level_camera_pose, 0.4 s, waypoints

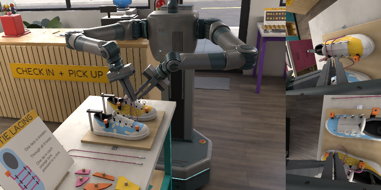R -83 599 1205, 35 93 -10, -90 36 24, 5. L -58 598 1235, -65 72 23, 70 69 -20, 12. Base. Camera 1574, -3 43 90, 100 6 0
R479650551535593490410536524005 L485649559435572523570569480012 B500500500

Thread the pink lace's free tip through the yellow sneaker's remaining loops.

R478658549535593490411536527000 L490654562433572519569570481012
